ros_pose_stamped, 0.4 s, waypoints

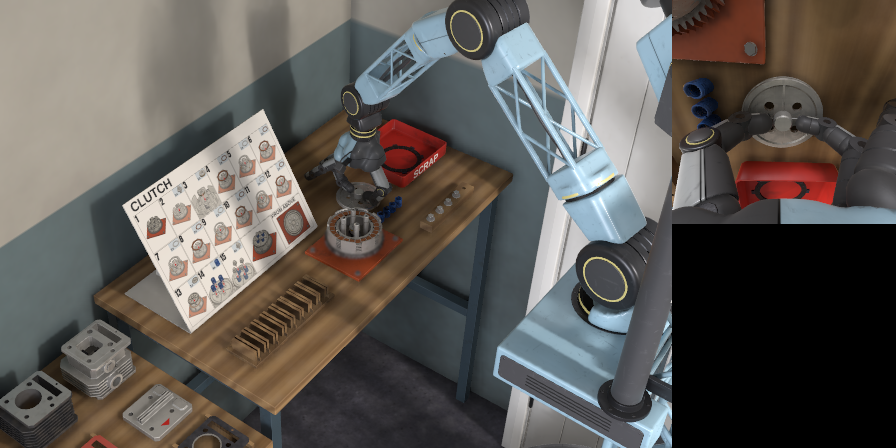R 754 -116 9, 4 0 -100, 100 4 4, 29, tips 0 -27 158, 30 125 157, 0 25 160, -30 125 156. Base. Camera -359 1367 1486, 48 -60 -65, -78 -63 1
pose: {position: {x: 0.7541, y: -0.1165, z: 0.0091}, orientation: {x: 0.692, y: 0.722, z: 0.014, w: 0.013}}
gripper: {position: 0.0285}
thumb: {thumb_x: 0.0000, thumb_y: -0.0268, thumb_z: 0.1576}
index: {index_x: 0.0303, index_y: 0.1251, index_z: 0.1566}
middle: {middle_x: 0.0000, middle_y: 0.0250, middle_z: 0.1602}
ring: {ring_x: -0.0303, ring_y: 0.1251, ring_z: 0.1564}
base: {forward: 0.0000, left: 0.0000, turn_left: 0.000}

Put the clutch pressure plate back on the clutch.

pose: {position: {x: 0.7545, y: -0.1166, z: 0.0074}, orientation: {x: 0.692, y: 0.722, z: 0.014, w: 0.013}}
gripper: {position: 0.0197}
thumb: {thumb_x: 0.0000, thumb_y: -0.0233, thumb_z: 0.1584}
index: {index_x: 0.0303, index_y: 0.1254, index_z: 0.1568}
middle: {middle_x: 0.0000, middle_y: 0.0205, middle_z: 0.1602}
ring: {ring_x: -0.0303, ring_y: 0.1246, ring_z: 0.1561}
